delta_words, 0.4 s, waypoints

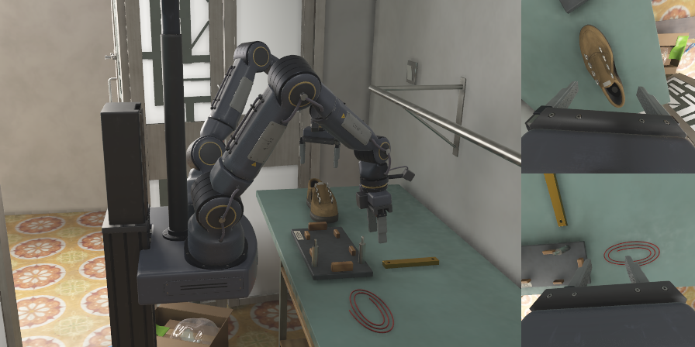R 299 581 1364, 12 99 2, 15 0 -99, 62. L 207 565 1953, 0 100 0, -92 0 39, 110. Base. Camera 1535, 0 30 95, 100 0 0

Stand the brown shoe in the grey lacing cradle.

R right 84 down 60 away 107 tipaway 1 tipright 5 L right 11 down 39 away 16 ccw 24 B500500500
